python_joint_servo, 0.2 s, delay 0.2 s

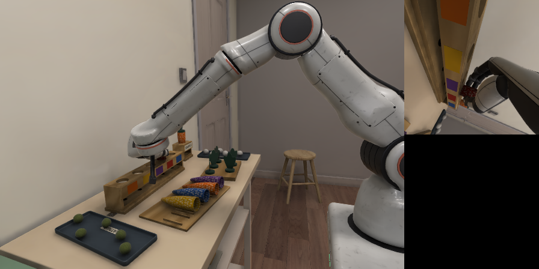R joints -15 34 95 -112 68 29, 764 -73 871, 6 -93 -36, 100 7 -2, 31, tips 22 40 176, 34 91 178, 9 93 177, -15 61 79, -31 59 72. Torso joints 356. Base. Camera 227 621 1103, 44 -88 -19, -90 -44 -4
arm.servo_j([-0.260, 0.592, 1.657, -1.954, 1.179, 0.515])
arm.gripper.move(0.031)
arm.move_thumb(0.022, 0.040, 0.176)
arm.move_index(0.034, 0.091, 0.178)
arm.move_middle(0.009, 0.093, 0.177)
arm.move_ring(-0.015, 0.061, 0.079)
arm.move_little(-0.031, 0.059, 0.072)
torso.move(0.356)
base.move(0.000, 0.000, 0.000)

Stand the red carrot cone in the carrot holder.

arm.servo_j([-0.260, 0.591, 1.657, -1.950, 1.176, 0.514])
arm.gripper.move(0.034)
arm.move_thumb(0.021, 0.039, 0.176)
arm.move_index(0.034, 0.092, 0.178)
arm.move_middle(0.009, 0.094, 0.177)
arm.move_ring(-0.015, 0.060, 0.079)
arm.move_little(-0.030, 0.059, 0.072)
